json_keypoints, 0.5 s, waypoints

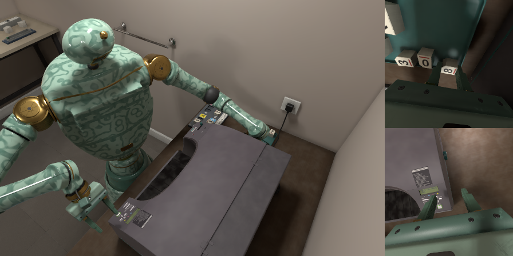R 460 -195 270, 49 19 -85, 36 -93 0, 60. L 392 498 31, -29 -9 -95, 27 -96 1, 33. Base. Camera 877 -134 1041, -56 38 -74, 58 81 -2
{"right": {"points": [401.0, -218.0, 371.7, 445.7, -157.8, 269.9, 474.4, -232.1, 269.8]}, "left": {"points": [427.2, 508.5, 145.4, 399.2, 472.4, 31.3, 385.1, 523.4, 30.9]}, "base": [0.0, 0.0, 0.000]}

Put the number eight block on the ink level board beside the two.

{"right": {"points": [401.0, -218.2, 371.7, 445.7, -158.0, 269.9, 474.4, -232.3, 269.8]}, "left": {"points": [392.6, 516.9, 192.6, 357.1, 502.5, 78.5, 355.5, 522.7, 78.2]}}
